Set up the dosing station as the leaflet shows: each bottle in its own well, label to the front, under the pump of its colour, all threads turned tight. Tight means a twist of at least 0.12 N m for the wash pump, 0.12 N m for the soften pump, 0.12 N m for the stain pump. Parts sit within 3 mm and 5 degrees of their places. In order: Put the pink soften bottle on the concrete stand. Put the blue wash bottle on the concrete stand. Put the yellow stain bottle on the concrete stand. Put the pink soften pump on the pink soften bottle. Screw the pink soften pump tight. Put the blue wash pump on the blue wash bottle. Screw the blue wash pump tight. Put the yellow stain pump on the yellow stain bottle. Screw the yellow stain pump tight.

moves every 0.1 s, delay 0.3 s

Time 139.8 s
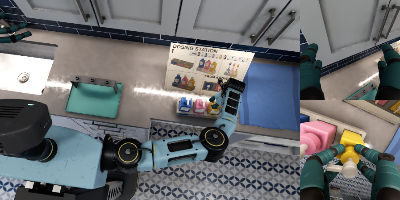C571 R591760335500600500598500522012t519485630i519514630m481515630r481484631e553679273 L387647375560524576579499438112t519566631i519434631m481434631r481566631e315698317

R499498499501522500500i500481491m500483492r500521490
R499499498500542500500r500520491
R499499498500557500500t499510496i500482492m500484493r500519492
R499499499500562500500t499509496i500483492m500485493r500517492
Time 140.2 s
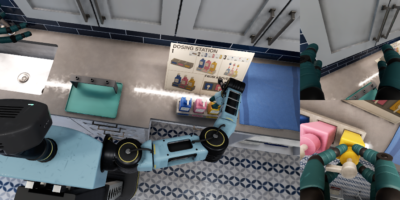C571 R591760335500600500598500519007t519488629i519511629m481512629r481486630e554679273 L387647375560524576579499438112t519566631i519434631m481434631r481566631e315698317

R499499499500563500500t499508497i500484493m500486494r500517493
R499499499500563500500i500485493m500487494r500516493
R499499499500563500500t500507497m500487495
R499499499500563500500i500486494m500488495r500515494e500497502
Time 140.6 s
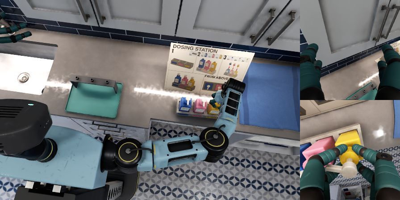C571 R591760334500600500589500454007t519488629i519511630m481512629r481486630e554679272 L387647375560524576579499438112t519566631i519434631m481434631r481566631e315698317

R499499498500563500500
R499499499500563500500r500514494
R499499499500563500500t499506498
R498499499500563500500m500489496
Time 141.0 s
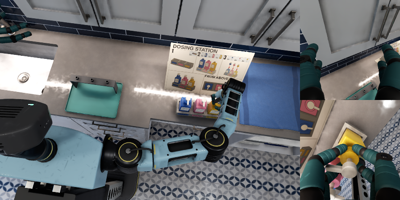C571 R591760334500600500532500405007t519488629i519511630m481512629r481486630e553679273 L387647374560524576579499438112t519566631i519434631m481434631r481566631e315698317

R498499499500563500500i500487494
R499500499500564500500
R499500499500564500500
R499499499500563500500m500490496r500513495
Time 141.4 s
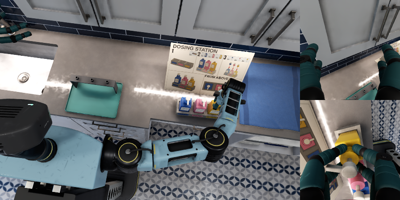C571 R591760334500600500457500410008t519488630i519512630m481512630r481486630e554679273 L387647375560524576579499438112t519566631i519434631m481434631r481566631e315698317

R499499499500563500500i500488495
R499499499500563500500t499506498
R499499499500563500500r500512495e500497502
R499499499500563500500
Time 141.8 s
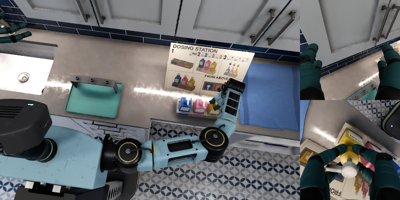C571 R591760334500600500406500466008t519488630i519512630m481512630r481486630e553679273 L387647375560524576579499438112t519566631i519434631m481434631r481566631e315698317

R499499499500563500500
R499500498500563501500
R499499499500563500500t500505498i500489495m500491496
R499499499500564500500
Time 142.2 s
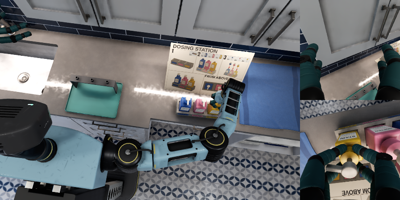C571 R591760334500600500409500541008t519487630i519512630m481512630r481486630e553678273 L387647374560524576579499438112t519566631i519434631m481434631r481566631e315698317

R499500499500564500500
R499500498501560500500
R499499498501542500500t499507498i500488495m500490496r500513495
Ri500487495m500488496
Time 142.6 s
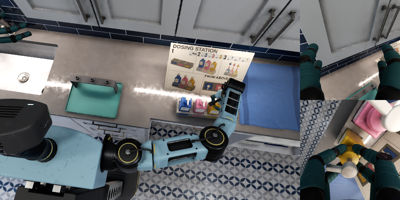C571 R591760334500600499464500593008t519487630i519512630m481513630r481486630e553679273 L387647375560524576579499438112t519566631i519434631m481434631r481566631e315698317

R499499499500507500500
hold
Rt500506498i500490496m500489496r500511496
Rt500504498i500493497m500492497r500508497
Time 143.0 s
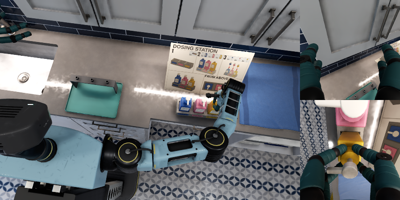C571 R591760334500600500508500600008t518487630i519511630m481514630r481487630e554679273 L387647375560524576579499438112t519566631i519434631m481434631r481566631e315698317

Rt500501499i500498499m500497499r500503499
Rt500499500i500501500m500501500r500499500
Rt500497500i500503500m500503500r500497500
Rt500495500i500505500m500505500r500495500
Rt500483500i500520500m500517500r500482500
Rt500483501i500525500m500522500r500478500
Ri500518500m500515500r500486500
